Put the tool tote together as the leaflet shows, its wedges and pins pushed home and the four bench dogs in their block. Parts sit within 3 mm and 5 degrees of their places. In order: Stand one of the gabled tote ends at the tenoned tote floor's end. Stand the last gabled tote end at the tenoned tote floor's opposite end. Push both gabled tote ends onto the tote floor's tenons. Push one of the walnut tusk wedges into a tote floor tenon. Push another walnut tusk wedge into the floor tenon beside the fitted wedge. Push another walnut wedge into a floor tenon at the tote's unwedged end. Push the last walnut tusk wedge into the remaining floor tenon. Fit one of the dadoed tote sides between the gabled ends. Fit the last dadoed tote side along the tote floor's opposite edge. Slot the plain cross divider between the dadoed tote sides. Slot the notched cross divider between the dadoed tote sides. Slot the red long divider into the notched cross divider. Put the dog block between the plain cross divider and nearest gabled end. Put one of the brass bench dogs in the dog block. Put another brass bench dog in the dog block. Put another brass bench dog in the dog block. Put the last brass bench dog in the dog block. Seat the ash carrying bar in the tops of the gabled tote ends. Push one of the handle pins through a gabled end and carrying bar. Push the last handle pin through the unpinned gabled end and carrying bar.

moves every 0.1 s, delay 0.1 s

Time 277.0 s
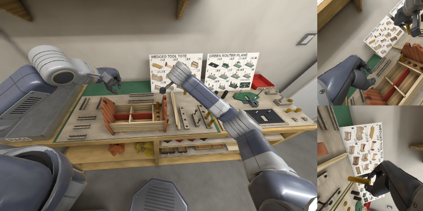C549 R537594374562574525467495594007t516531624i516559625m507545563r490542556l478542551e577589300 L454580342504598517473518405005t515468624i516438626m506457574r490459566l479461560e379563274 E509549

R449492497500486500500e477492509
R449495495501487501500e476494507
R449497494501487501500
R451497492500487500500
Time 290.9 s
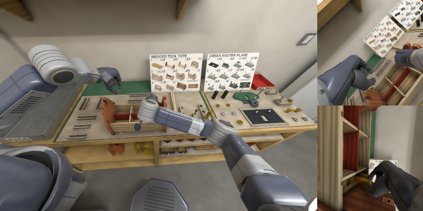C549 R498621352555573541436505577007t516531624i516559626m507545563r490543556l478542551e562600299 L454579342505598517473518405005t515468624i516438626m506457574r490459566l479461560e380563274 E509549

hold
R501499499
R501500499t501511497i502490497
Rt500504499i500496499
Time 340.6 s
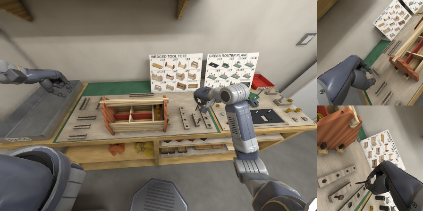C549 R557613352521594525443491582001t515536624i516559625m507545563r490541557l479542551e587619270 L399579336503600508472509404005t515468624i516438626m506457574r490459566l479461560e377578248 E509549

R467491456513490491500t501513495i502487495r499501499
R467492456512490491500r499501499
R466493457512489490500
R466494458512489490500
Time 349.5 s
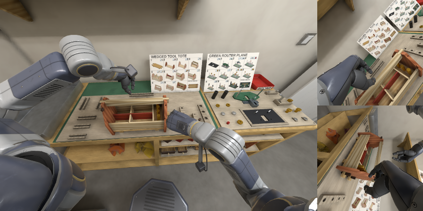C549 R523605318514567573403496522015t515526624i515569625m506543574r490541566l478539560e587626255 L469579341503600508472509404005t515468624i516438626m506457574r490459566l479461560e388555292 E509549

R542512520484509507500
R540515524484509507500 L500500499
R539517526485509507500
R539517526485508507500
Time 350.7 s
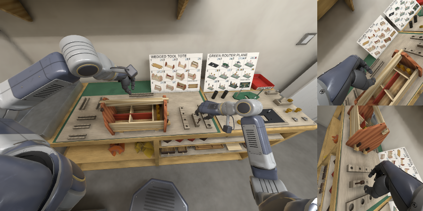C549 R562628339507596525415493552015t515526624i515569625m506543574r490541566l478539560e596622253 L469579341502600508472509404005t515468624i516438626m506457574r490459566l479461560e388555291 E509549

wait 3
R499500498 L499499499
hold
hold
L500500499
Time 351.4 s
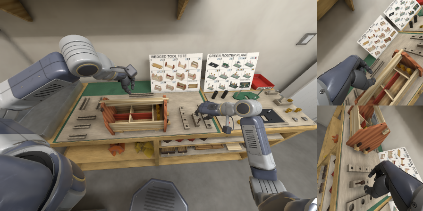C549 R562628339508596526415493552015t515526624i515569625m506543574r490541566l478539560e595622253 L469579341502600508472509404005t515468624i516438626m506457574r490459566l479461560e388555291 E509549

hold
R500500499
R500507499
R500514499
R500515499
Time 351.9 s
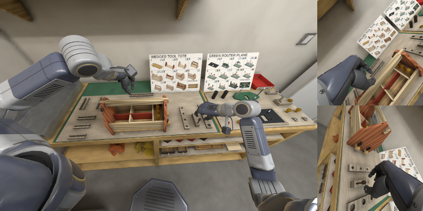C549 R562630339508596526415493552015t515526624i515569625m506543574r490541566l478539560e595622252 L469579341502600508472509404005t515468624i516438626m506457574r490459566l479461560e388555291 E509549

R500513499
R501507499
hold
hold
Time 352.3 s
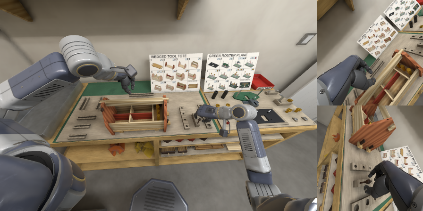C549 R562635339508596526415493552015t515526624i515569625m506543574r490541566l478539560e592625250 L469579341502600508472509404005t515468624i516438626m506457574r490459566l479461560e388555291 E509549

Rt500503500i499497500
Rt500504500i500496500
Rt500504500i500496500
Rt500504500i500495500
Rt500503500i500495500
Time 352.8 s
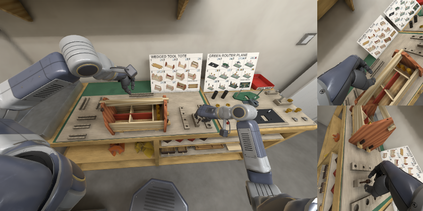C549 R562635339508596526415493552010t515530624i515565625m506543574r490541566l478539560e592625250 L469579341502600508472509404005t515468624i516438626m506457574r490459566l479461560e388555291 E509549

Rt500503500i500495500
Rt500503500i501495500
Rt500503500i501495500
Rt500504500i501495500
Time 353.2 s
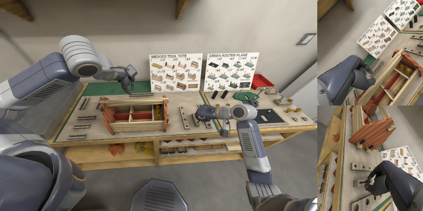C549 R562635339508596526415493552004t515533624i516560626m506543574r490541566l478539560e592625250 L469579341502600508472509404005t515468624i516438626m506457574r490459566l479461560e388555291 E509549

Rt500504499i500496498
Rt501509497i501491496m500500497r500500498l501501498
Rt502514495i502487494r500500497
Rm500500497l501501497
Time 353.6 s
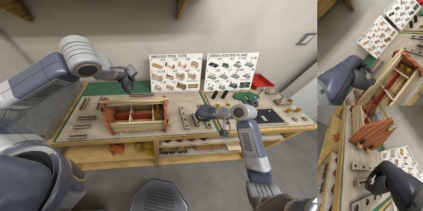C549 R562635339508596526415493552002t515534624i516558625m506544573r490541565l479539559e592625250 L469579341502600508472509404005t515468624i516438626m506457574r490459566l479461560e388555291 E509549

Ri502487496m500500497r500500497
Rm500500497r500500497l501500498
Rm500500497l500500498
Rt501511497i502489496m500500497r500500497l500500498
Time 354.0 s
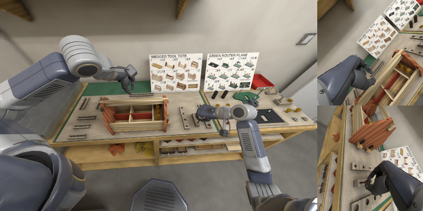C549 R562635339508596526415493552001t515534624i516558625m506544569r490541561l479540556e592625250 L469579341502600508472509404005t515468624i516438626m506457574r490459566l479461560e388555291 E509549

R500498499t500505499i501495498m500500497l500500498
R500487499m500500497r500501497l500501498
R500473499
R500459499l500501499e520480519
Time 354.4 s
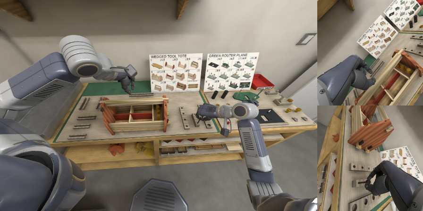C549 R562631339508596526415493552002t515534624i516558625m506544566r490541558l478541553e593624251 L469579341502600508472509404005t515468624i516438626m506457574r490459566l479461560e388555291 E509549

R500450499e523474524
R500446499e521470527
R498449499501499500500t502508497i501494498r500501500e517470526
R494462496504497497500t502509497i501492498m500501499r500501499l500500499
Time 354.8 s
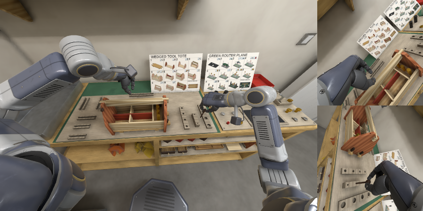C549 R562609339508596526415493552002t515534624i516558625m506544565r490541557l478541553e602614261 L469579341502600508472509404005t515468624i516438626m506457574r490459566l479461560e388555291 E509549

R489478493507494494500t501510497i501491497m500501498
R484491491509492492500t501508498i501492498r500501499
R482498490511491490500t501505499i501495498
R481501490512490489500m500500501l501500500
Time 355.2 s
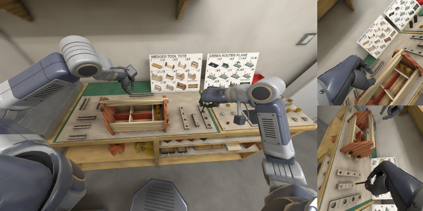C549 R557601337514592538410496543002t516534624i516558625m506545564r490543556l478541552e605608265 L469579341502600508472509404005t515468624i516438626m506457574r490459566l479461560e388555291 E509549

R481501490513490490500r500500501l501500501
R481501489512490490500t500506498m500499501
R482501489512490490500
R482501489513490490500
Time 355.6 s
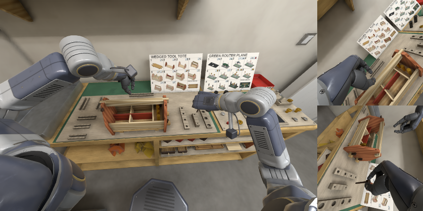C549 R548601333521580557404505528002t516534624i516558625m506545565r490543557l479541552e603611264 L469579341502600508472509404005t515468624i516438626m506457574r490459566l479461560e388555291 E509549

R482501489513490491500
R482501489514490492500
R482502490514490493500e495512485
R482502490514491493500e494513484
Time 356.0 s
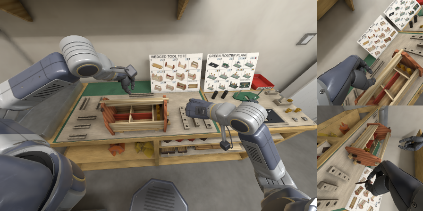C549 R540601330521563575402513516002t515534624i516558625m506544565r490543557l479541553e601615260 L469579341502600508472509404005t515468624i516438626m506457574r490459566l479461560e388555291 E509549

R482502490515490493500e492514481
R483502490515490493500
R483502490514490493500
R483502490514490494500
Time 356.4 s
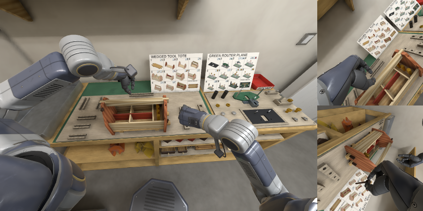C549 R532601327514543589403522505002t515534624i516558625m506544565r490543557l479541553e597621251 L469579341502600508472509404005t515468624i516438626m506457574r490459566l479461560e388555291 E509549

R483502490515490495500
R483501490516490496500t501507498i501493498
R483501491516490496500t501505499i500495499e508496470
R483502491516490497500t501507498i501493498e517488476
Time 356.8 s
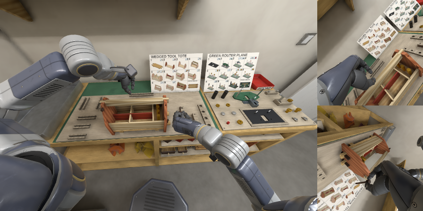C549 R524601323503520598404529497002t515534624i516558625m506544565r490543557l479541553e594626238 L469579341503600508472509404005t515468624i516438626m506457574r490459566l479461560e388555292 E509549

R484504491515490497500t501506498i501494498e519486480
R484504491515490497500t501507498i501492498l500500499e518486486
R483503491516490497500t501506498i501494498m500501499r500500499
R484502491516490497500t500505499
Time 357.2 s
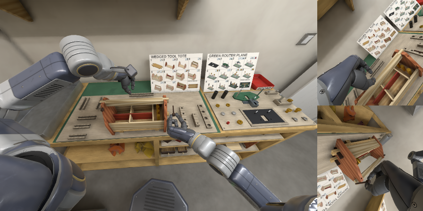C549 R516601320489496599407536491002t516534624i516558625m506544565r490543557l478541552e601620229 L469579341503600508472509404005t515468624i516438626m506457574r490459566l479461560e388555292 E509549

R485503492514491498500i501495498
R490508494509493498500m500500501r500500501l500500501
R496513497504497499500
R499510498502499500500
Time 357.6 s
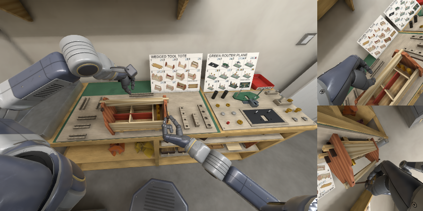C549 R511603318477480595410541487003t515534624i516558625m506545564r490543557l478541552e605616227 L469579341502600508472509404005t515468624i516438626m506457574r490459566l479461560e388555292 E509549

hold
hold
hold
R500499502501501500500
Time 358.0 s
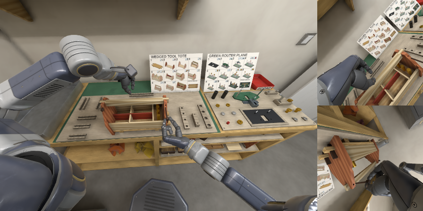C549 R511605317477479595409541487003t515534624i516558625m506545565r490543558l478541553e605616226 L469579341502600508472509404005t515468624i516438626m506457574r490459566l479461560e388555292 E509549

R500499505
R500500506501501500500
R500500507
R500499508t501506499i500495499l501500500
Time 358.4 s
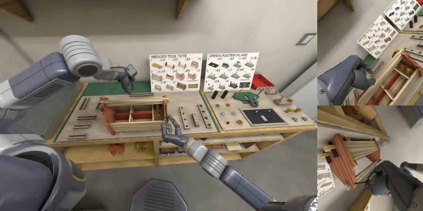C549 R510605320478477595409541489003t515534624i516558625m506545565r490543558l478541553e604617227 L469579341502600508472509404005t515468624i516438626m506457574r490459566l479461560e388555292 E509549

R499499506
R500499503
Rt501506498i501493498
hold
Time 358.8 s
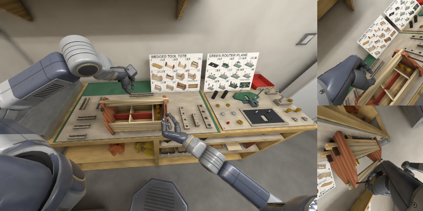C549 R510605323478478595409541489002t516535624i516559626m507545565r490543558l479541553e604618230 L469579341502600508472509404005t515468624i516438626m506457574r490459566l479461560e388555292 E509549

hold
hold
R499500506
R499500514501500500500
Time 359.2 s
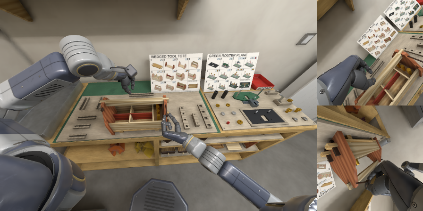C549 R510605323478477595409541489002t516534624i516558626m507545565r490543558l479541553e604618231 L469579341502600508472509404005t515468624i516438626m506457574r490459566l479461560e388555292 E509549

R499500517
R499499518
R499499518
R499499516
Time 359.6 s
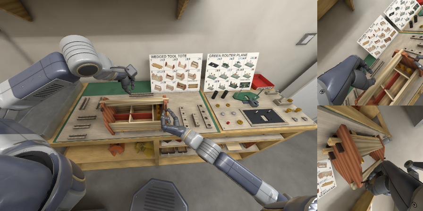C549 R510605331478477595409541489002t516534624i516558626m507545565r490543558l479541553e604618238 L469579341502600508472509404005t515468624i516438626m506457574r490459566l479461560e388555292 E509549

R500499512
R500500507
R500499503
R500499500
